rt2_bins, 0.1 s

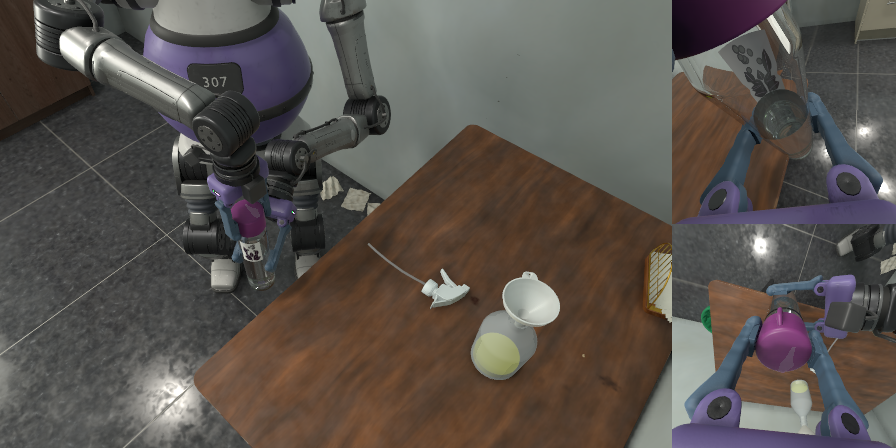R 555 94 262, 0 0 -100, -71 70 0, 54. L 562 91 148, 84 -32 -44, -36 -93 -1, 50. Camera 1074 215 908, -61 3 -79, 5 100 0

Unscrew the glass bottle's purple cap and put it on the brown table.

0 128 128 128 127 128 170 143 128 128 128 127 127 123 151
